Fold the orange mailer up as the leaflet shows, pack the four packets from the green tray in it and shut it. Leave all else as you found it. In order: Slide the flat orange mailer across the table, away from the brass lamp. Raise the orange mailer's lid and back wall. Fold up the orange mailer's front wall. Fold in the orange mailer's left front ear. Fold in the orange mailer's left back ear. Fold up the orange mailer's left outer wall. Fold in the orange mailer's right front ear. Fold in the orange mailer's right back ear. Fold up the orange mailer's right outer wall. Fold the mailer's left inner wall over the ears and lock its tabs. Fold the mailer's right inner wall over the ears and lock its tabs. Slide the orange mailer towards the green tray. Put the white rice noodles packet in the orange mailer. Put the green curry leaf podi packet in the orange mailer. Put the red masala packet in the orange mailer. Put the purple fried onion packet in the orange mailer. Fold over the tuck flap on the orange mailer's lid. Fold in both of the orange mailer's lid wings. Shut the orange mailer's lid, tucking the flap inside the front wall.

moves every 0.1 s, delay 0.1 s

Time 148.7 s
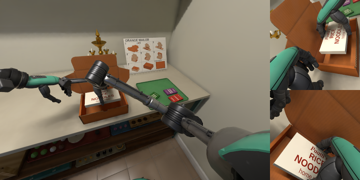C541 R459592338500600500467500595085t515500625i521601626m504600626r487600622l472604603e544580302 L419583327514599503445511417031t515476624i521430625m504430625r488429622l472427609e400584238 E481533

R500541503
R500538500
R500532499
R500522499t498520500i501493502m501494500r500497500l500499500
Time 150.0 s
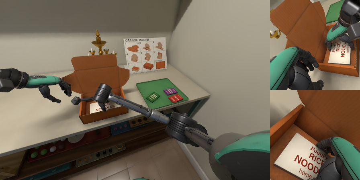C541 R459612339500600500468500595085t515500624i521601626m504600625r487600621l472600604e547587296 L419583327514599503445511417031t515476624i521430625m504430625r488429622l472427609e400584238 E481533

Rl500502499
hold
R500500500t500515500i500494501m500495500r500497501
Rt500505500i500498500m500498500r500499500l500499500
Rt500499500i500501500m500501500r500501500
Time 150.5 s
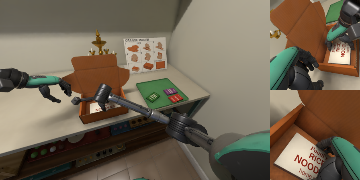C541 R459612339500600500468500595085t515500624i521601625m504600625r487600622l472602604e547587296 L419583327514599503445511417031t515476624i521430625m504430625r488429622l472427609e400584238 E481533

Rt500499500m500501500r500501500l500501500
Rt500498500i500501500m500502500r500502500
Rt500499500i500501499m500503500r500503500l500502499
Rt500494500i500502499m500505500r500505500
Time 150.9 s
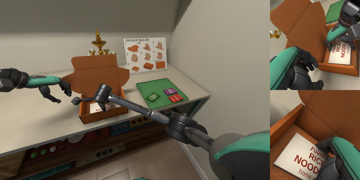C541 R459612339500600500468500595091t515497624i521604625m504602625r487602622l472602603e547587296 L419583327514599503445511417031t515476624i521430625m504430625r488429622l472427609e400584238 E481533

R500499499t500488498l500502499
Ri500504499
Rt500496499i500505498
hold
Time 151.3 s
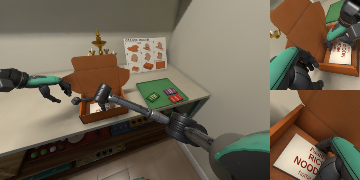C541 R459612339500600500468500595096t515487623i521604625m504606625r487607621l472604602e547587296 L419583327514599503445511417031t515476624i521430625m504430625r488429622l472427609e400584238 E481533

Ri500501500
Rt500501500
hold
hold
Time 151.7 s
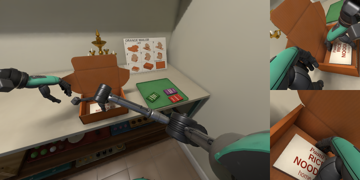C541 R459612339500600500468500595096t515488623i521607624m504606625r487607621l472604602e547587296 L419583327514599503445511417031t515476624i521430625m504430625r488429622l472427609e400584238 E481533

Ri500499500
hold
hold
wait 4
R500497500
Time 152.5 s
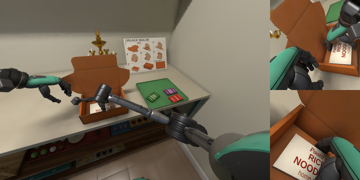C541 R459612339500600500468500595096t515488623i521606624m504606625r487607621l472604602e547587296 L419583327514599503445511417031t515476624i521430625m504430625r488429622l472427609e400584238 E481533

R500480500e499492507
R500461500e495486512
R502453501
R507455501500499500500
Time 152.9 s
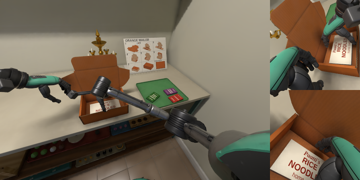C541 R460596339500600500467500595096t515488623i521606624m504606625r487607621l472604602e546582300 L419583327514599503445511417031t515476624i521430625m504430625r488429622l472427609e400584238 E481533

R524467506500497500500
R541483509500496500500
R542494509500496500500
R534498508499496500500
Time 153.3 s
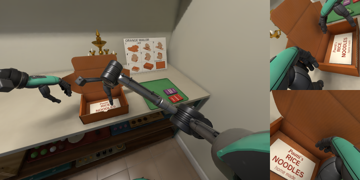C541 R474589342499600501462499593096t515488623i521606624m504606625r487607621l472604602e556581301 L419583327514599503445511417031t515476624i521430625m504430625r488429622l472427609e399584238 E481533

R529499507499497500500
R528500506500497499500
R528500506500497499500
R528500506500497500500e528496495
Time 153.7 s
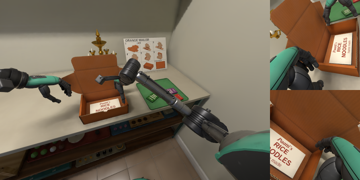C541 R486589345500600500458500591096t515488623i521606624m504606625r487607621l472604602e568581299 L419583327515599503445511417031t515476624i521430625m504430625r488429622l472427609e400584238 E481533

R528500506500497500500
R529500507500497500500
R528501507499497500500
R528501507499496500500
